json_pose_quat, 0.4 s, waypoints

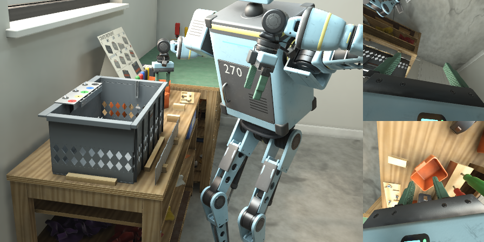R -5 -627 136, 0 0 -100, 93 -37 0, 46. L 365 246 384, 17 -12 -98, 62 78 1, 110. Base. Camera 1289 930 703, -64 -68 -36, -74 67 5
{"right": {"position": [-0.005, -0.627, 0.136], "rotation": [0.000, 0.826, 0.563, -0.002], "gripper": 0.046}, "left": {"position": [0.365, 0.246, 0.384], "rotation": [0.099, 0.329, 0.939, -0.031], "gripper": 0.110}, "base": [0.000, 0.000, 0.000]}

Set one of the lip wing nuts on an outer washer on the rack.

{"right": {"position": [-0.003, -0.624, 0.138], "rotation": [0.001, 0.826, 0.563, -0.004]}, "left": {"position": [0.367, 0.249, 0.383], "rotation": [0.098, 0.328, 0.939, -0.033]}, "base": [0.054, 0.043, -0.081]}
